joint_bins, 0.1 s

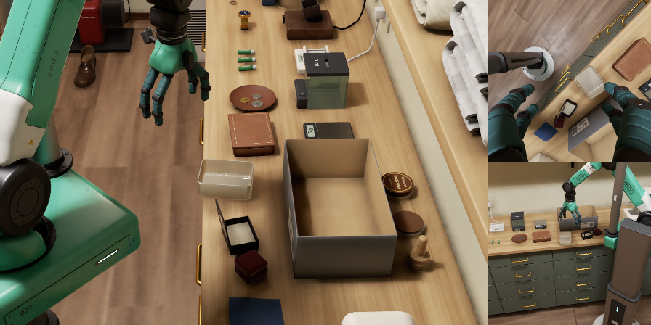R joints -105 33 102 0 45 16, -65 464 249, 0 0 -100, 1 100 0, 107, tips 18 -62 147, 18 61 147, -18 61 147, -18 -61 147. Torso joints 950. Camera 884 -355 1082, -53 58 -62, 73 68 1

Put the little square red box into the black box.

135 128 137 128 119 124 187 128 129 129 128 125 129 128 125 129 128 131 129 128
